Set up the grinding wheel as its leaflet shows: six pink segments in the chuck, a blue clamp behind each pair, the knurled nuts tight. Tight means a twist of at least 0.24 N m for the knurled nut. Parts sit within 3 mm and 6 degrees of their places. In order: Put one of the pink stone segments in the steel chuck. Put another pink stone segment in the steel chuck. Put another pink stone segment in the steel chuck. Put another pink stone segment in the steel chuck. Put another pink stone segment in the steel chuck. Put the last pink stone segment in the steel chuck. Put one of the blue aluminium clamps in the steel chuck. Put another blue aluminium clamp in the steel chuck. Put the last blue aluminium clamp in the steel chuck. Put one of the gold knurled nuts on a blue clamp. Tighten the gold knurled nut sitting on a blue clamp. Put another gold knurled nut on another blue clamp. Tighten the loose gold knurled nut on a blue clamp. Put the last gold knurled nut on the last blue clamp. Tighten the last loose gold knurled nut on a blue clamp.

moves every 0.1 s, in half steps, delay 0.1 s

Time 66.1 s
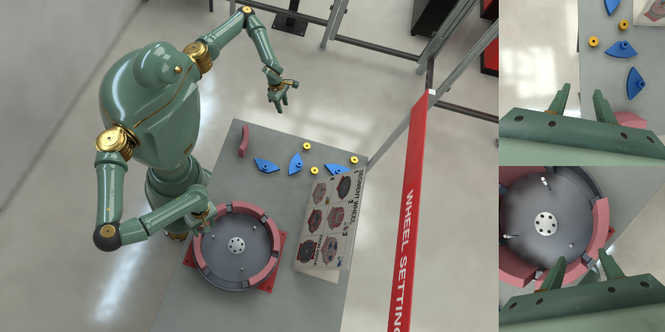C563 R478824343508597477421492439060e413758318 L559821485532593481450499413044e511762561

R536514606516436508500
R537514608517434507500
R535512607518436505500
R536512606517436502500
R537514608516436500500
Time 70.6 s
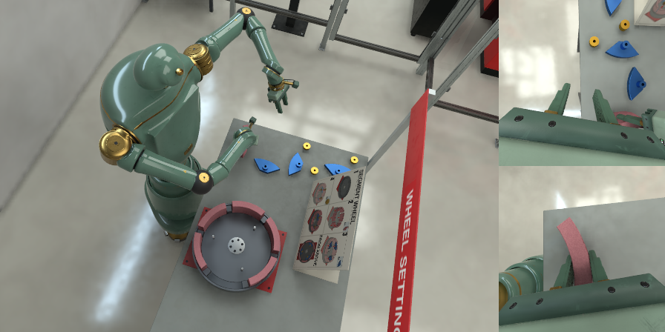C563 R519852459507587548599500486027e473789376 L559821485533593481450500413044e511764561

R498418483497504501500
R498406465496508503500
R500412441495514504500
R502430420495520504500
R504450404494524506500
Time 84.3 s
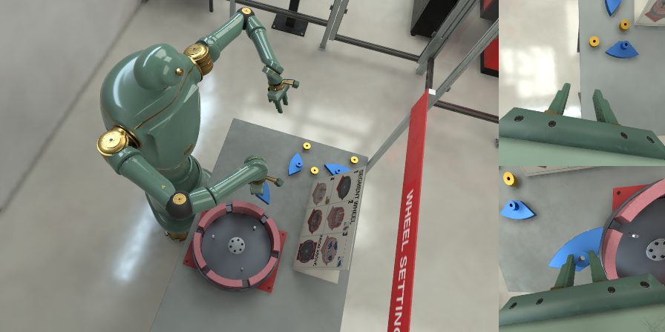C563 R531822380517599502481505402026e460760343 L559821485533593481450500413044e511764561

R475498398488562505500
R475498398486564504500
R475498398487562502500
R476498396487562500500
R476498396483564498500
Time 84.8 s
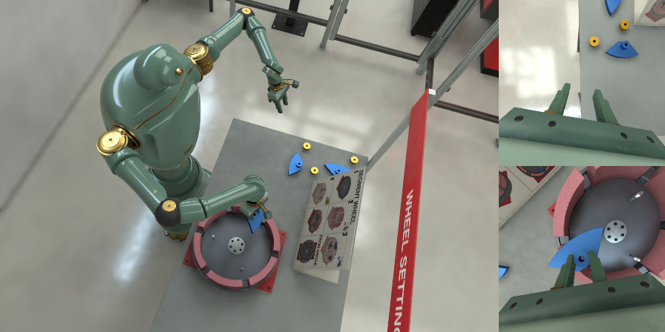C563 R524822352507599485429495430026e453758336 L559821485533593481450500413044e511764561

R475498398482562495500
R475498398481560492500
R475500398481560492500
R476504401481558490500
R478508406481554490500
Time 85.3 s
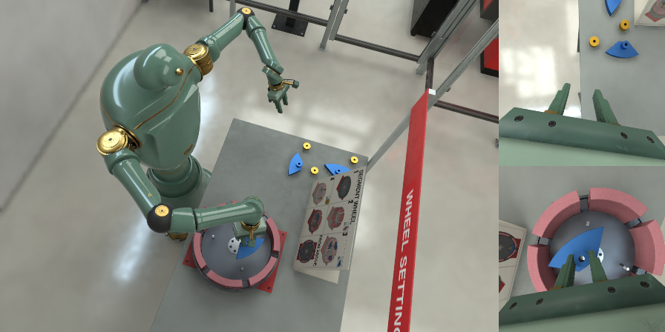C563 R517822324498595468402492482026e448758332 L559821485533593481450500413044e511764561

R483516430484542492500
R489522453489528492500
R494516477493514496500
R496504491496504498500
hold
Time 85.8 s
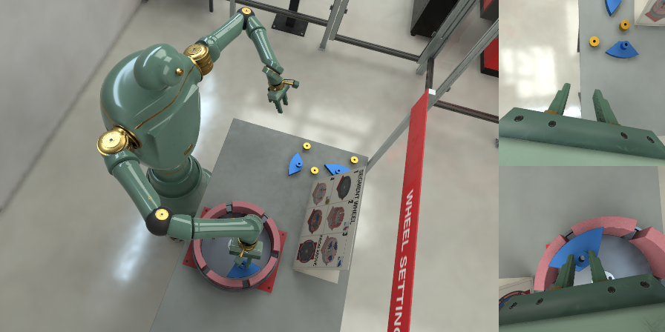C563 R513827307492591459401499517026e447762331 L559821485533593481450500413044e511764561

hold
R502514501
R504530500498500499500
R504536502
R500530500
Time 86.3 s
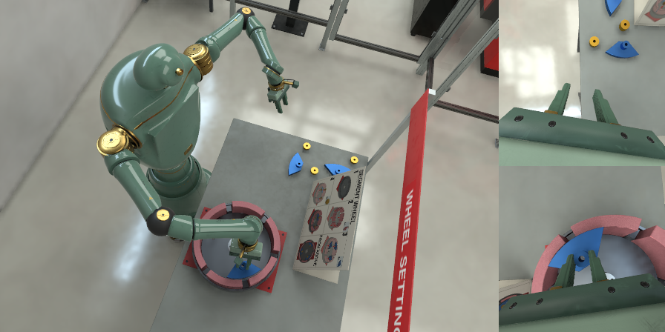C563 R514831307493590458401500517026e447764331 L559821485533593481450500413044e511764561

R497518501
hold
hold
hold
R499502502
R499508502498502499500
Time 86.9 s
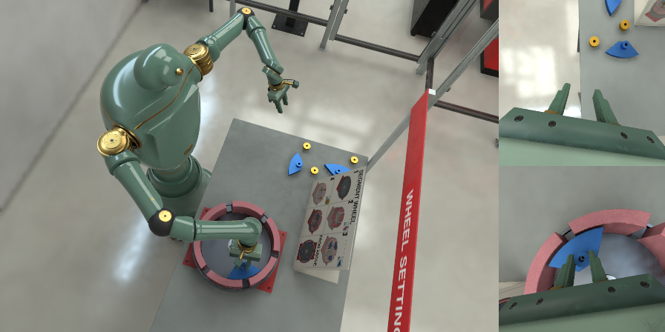C563 R514835307493590458401501517026e448767332 L559821485533593481450500413044e511764561

R499510502
R500508500
R500504500
hold
hold
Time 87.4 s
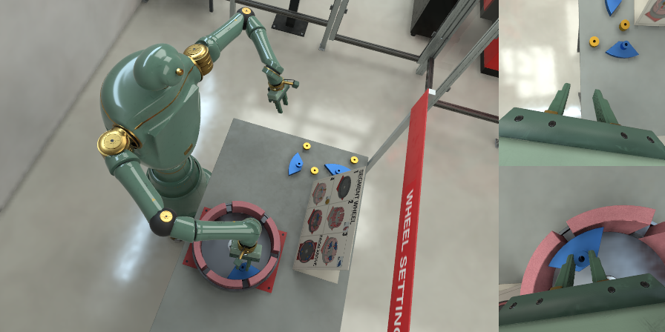C563 R514838307493590457402501518026e448768332 L559821485533593481450500413044e511764561

R499512502
R499528502
R500534500
R500530500
R497524501
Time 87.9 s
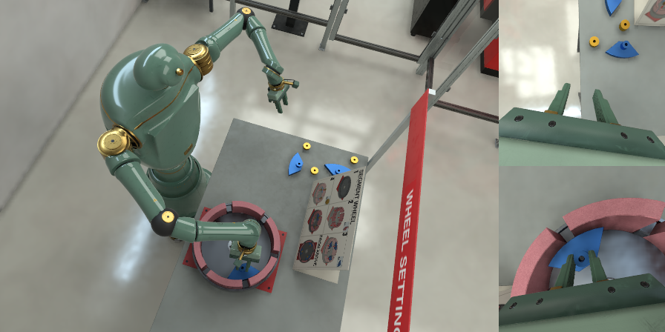C563 R514843307493590457402501518026e449772333 L559821485533593481450500413044e511764561

R499514502
R499506502
hold
hold
hold
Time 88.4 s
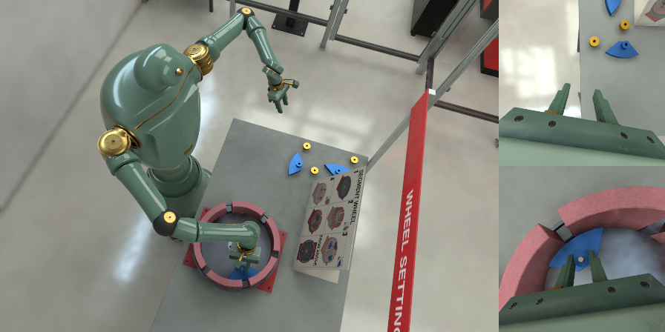C563 R514848307493590457402501518026e449774334 L559821485533593481450500413044e511764561

R500498500500500500513
hold
hold
hold
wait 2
R494478503502496501500
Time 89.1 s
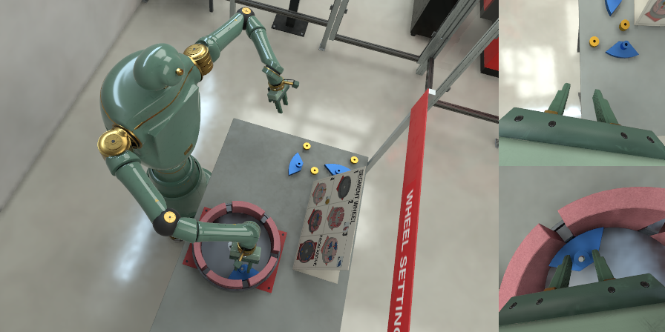C563 R514848307493590457402501518039e449774334 L559821485533593481450500413044e511764561

R487456507504490500500
R469444515506476501500
R451444528509460505500
R437452537512446507500
R428460541513438505500
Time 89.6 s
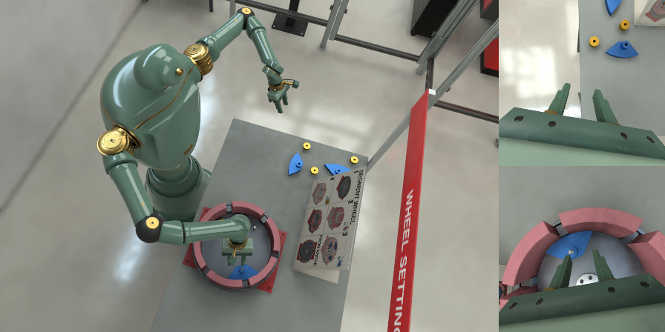C563 R506835312501592461400499493039e439766326 L559821485532593481450500413044e511764561

R425468544512436504500
R424472545508434502500
R424474545504432500500
R424474545503432499500
R423474547502432496500
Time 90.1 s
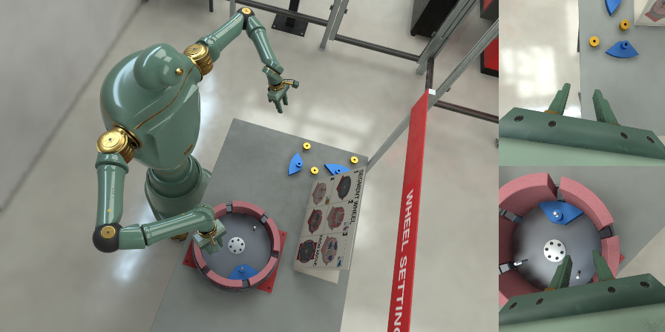C563 R486827324520594474423499436039e410760317 L559821485532593481450500413044e511764561

R426476544500434496500
R439478538497444494500
R452484531497456494500
R473490517499476497500
hold
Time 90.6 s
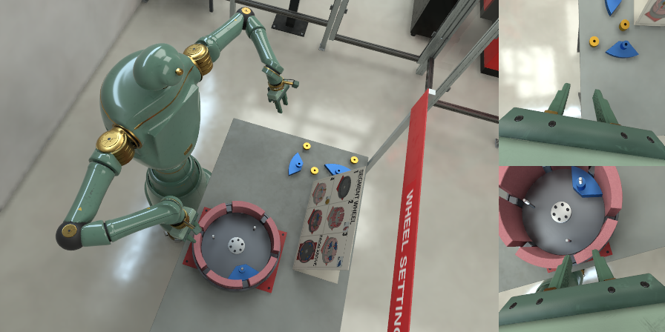C563 R469821335535593486464500407039e383761319 L559821485533593481450500413044e511764561

R500500500
hold
R497500501500500500500
B503499497
R500500500 B507496492
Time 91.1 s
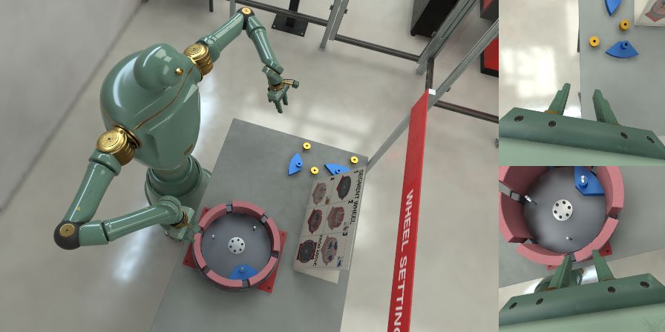C563 R469821335535593487466500406039e382761319 L559820485533593481450500413044e511764561

B512492486
B517489481
B521487476
B525485472
B527483469
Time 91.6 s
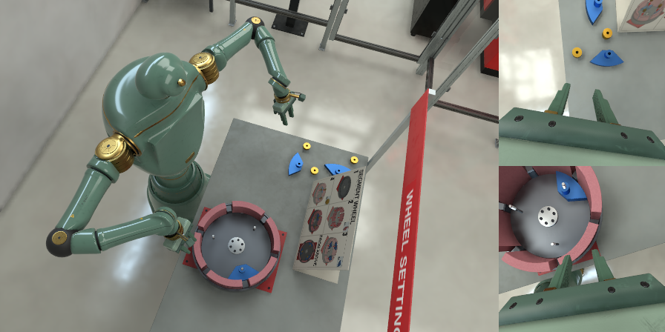C563 R465821322534593485459500409039e378761314 L565821465531593479444500417044e521764547

B528482468
B529482468
B529483468
B526484470
B525484472
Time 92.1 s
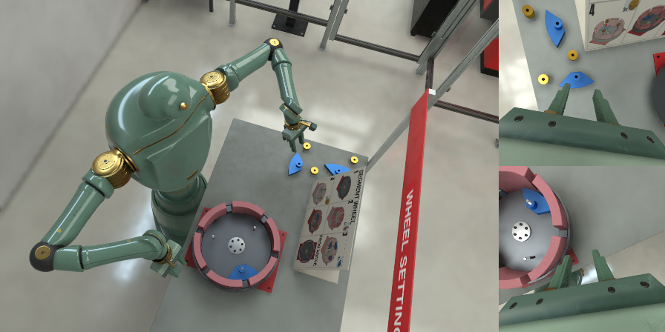C563 R456821301532593481448500415039e369761303 L573821431528593475434500425044e540764518

B522486475
B517489480
B512493486
B508496491
hold
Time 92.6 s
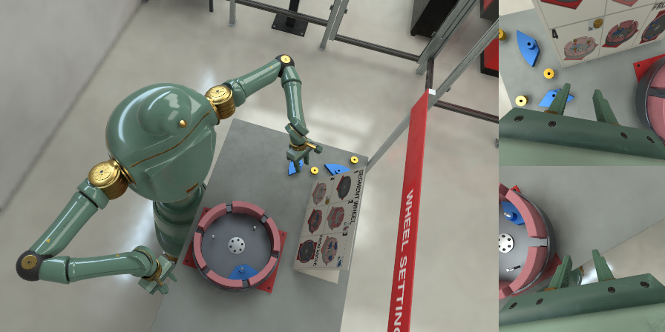C563 R449821289531593478442500419039e361761297 L576821409526593473429500430044e550764496

hold
hold
L500518521
L502538542
L505552559500498500500
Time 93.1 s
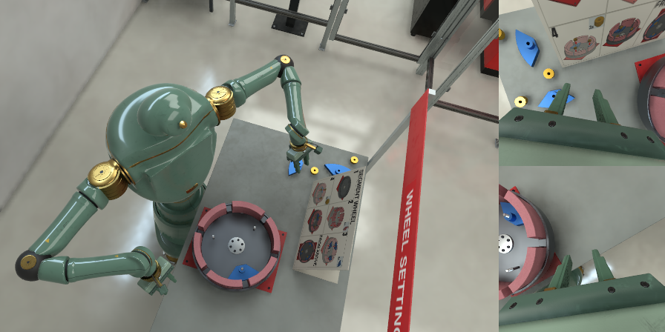C563 R449821288531593478441500419039e361761297 L576824411526593473429500430044e550764496

L507558567502498501516
L505564571502498501500
L504562568
L505552559500498500500e462510529
L504540548e471510521
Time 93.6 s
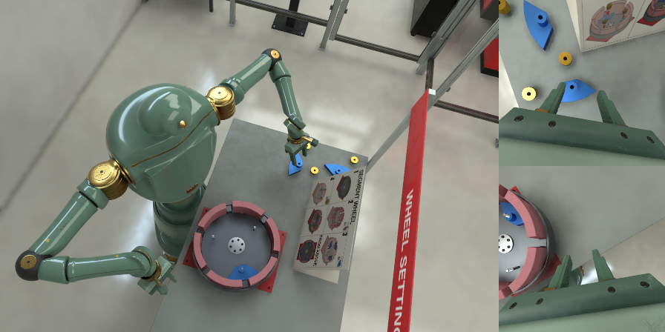C563 R449821288531593478441500419039e361761297 L578840430526593474430500429060e538768507

L502522526e486504509
Le496500503
hold
hold
hold
hold
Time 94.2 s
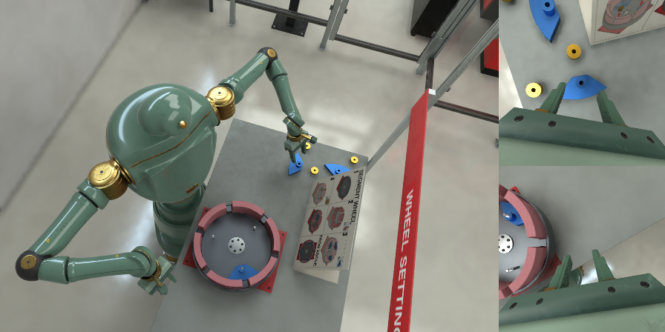C563 R449821288531593478441500419039e361761297 L578844434526593474430500429060e534769510

hold
L499500497
hold
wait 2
L504516497502500501500
L507534495
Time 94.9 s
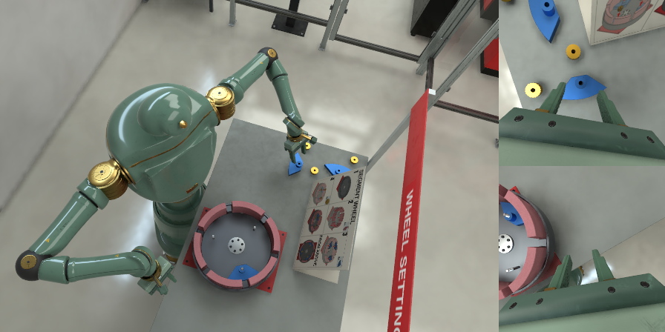C563 R449821288531593478441500419039e361761297 L578844434526593474430500429060e535769510

L510544494501498503500
L508546493e536490471
L508540493500500500500e533488472
L506532494e526494477
L502518496
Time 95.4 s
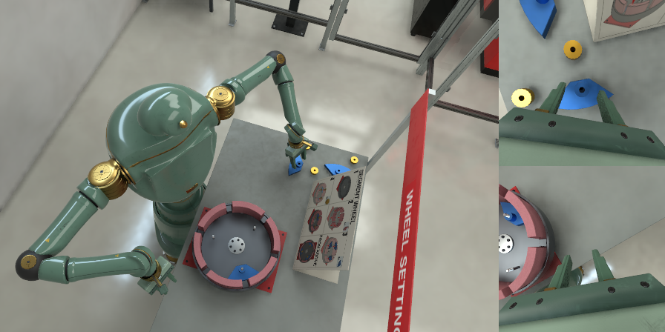C563 R449821288531593478441500419039e361761297 L581856432525594476431500428060e543767503

hold
hold
L500498500500500500460
L500498500500500500460
L500500500500500500460
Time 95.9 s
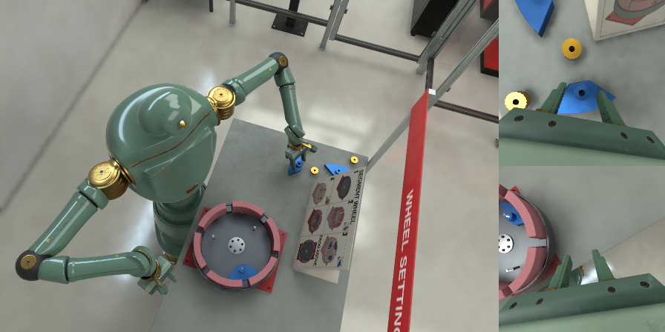C563 R449821288531593478441500419039e361761297 L581858432525594475431500428045e545767501

L500500500500500500490
L500500500500500500490
L500500500500500500490
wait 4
L500472500
L500442500
L498416499
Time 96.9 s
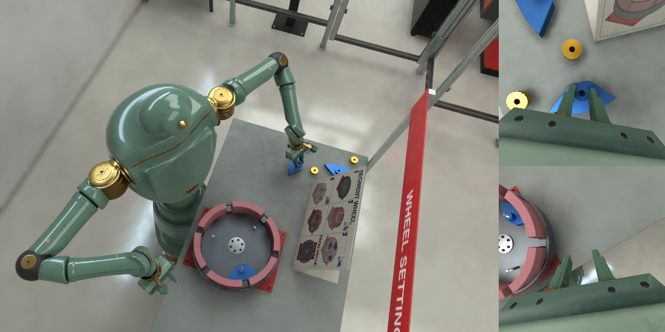C563 R449821288531593478441500419039e361761297 L581856432525594476431500428026e544767502

L497398496
L491396486
L483402473
L469418452500498500500
L457438432
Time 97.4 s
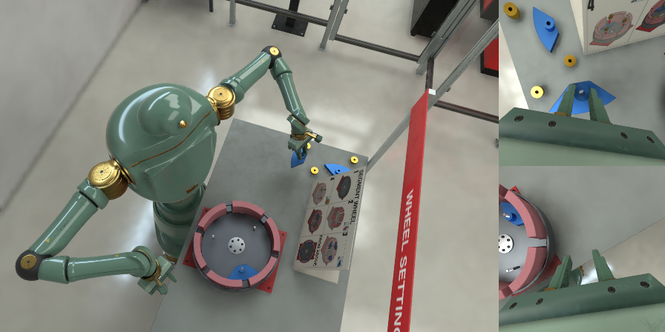C563 R449821288531593478441500419039e361761297 L579830428525594475431500428026e538765507

L450462416
L443482411500498500500
L442494410
L441498412498498499500e565492408
L436500416e557488397
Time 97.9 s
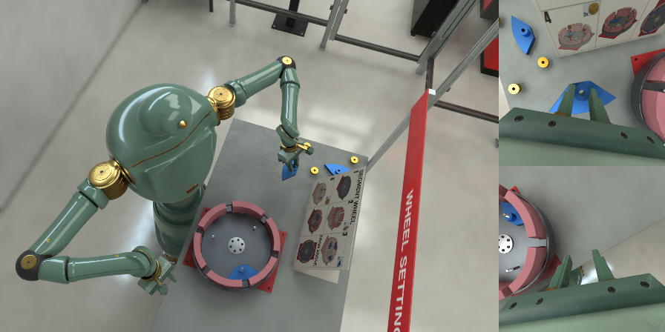C563 R449821288530593478441500419039e361761297 L565821406526594477432500426026e553764491

L432498418500498500500
L429498421
L427498425499498502500
L422500426
L418500429
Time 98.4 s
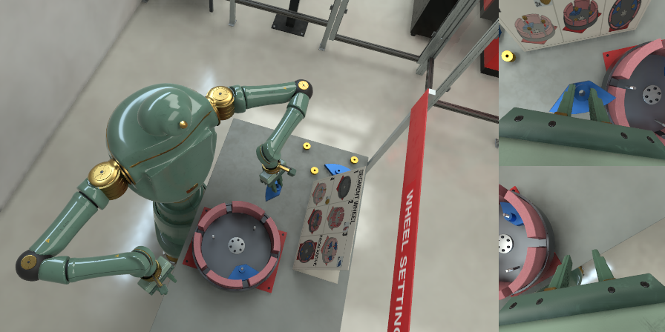C563 R449821288530593478441500419039e361761297 L547821384527594477434500425026e566762459

L416498432498498499500
L415498439e484496373
L412500439e473496377
L411500441499500502500
L410500443499498502500
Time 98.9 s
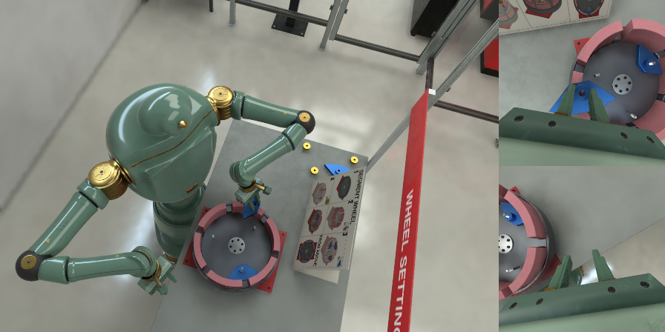C563 R449821288530593478441500419039e361761297 L524822365528593477435500424026e564761423

L409498445
L411498446e435486402
L415500448500498500500e430484410
L418504449e431498425
L425508453e436508438
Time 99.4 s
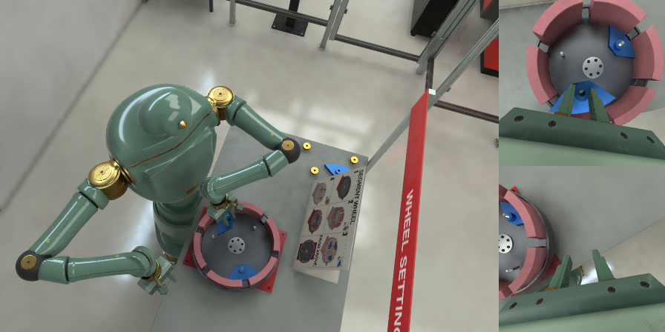C563 R449821288530593478441500419039e361761297 L499823349528593478437501422026e547760393

L443518463e447506456
L463526476e463502471
L482516488e481500485
L496504498499500502500e496500498
hold
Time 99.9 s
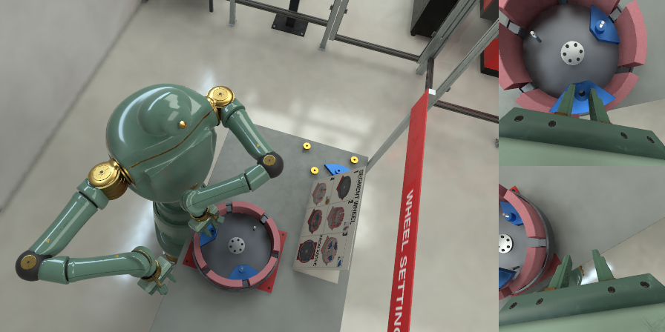C563 R449821288531593478441500419039e361761297 L485827340528593478437501422026e534761382

hold
hold
hold
L502514501
L502528501501500498500
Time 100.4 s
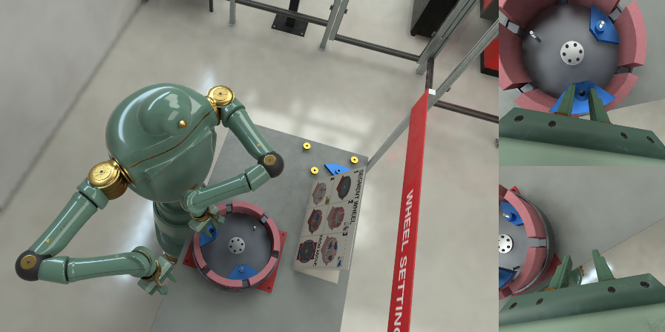C563 R449821288531593478441500419039e361761297 L485827340528593478437500422026e534761382

L499532502
L499530502e496514498
L499518502e498506499
Le500500500
hold
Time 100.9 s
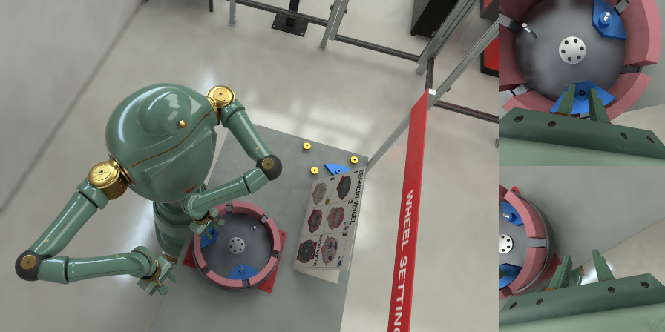C563 R449821288531593478441500419039e361761297 L486835340529593478437501422026e533765382

hold
L499504502499500502500
L499508502
L499510502
L499508502
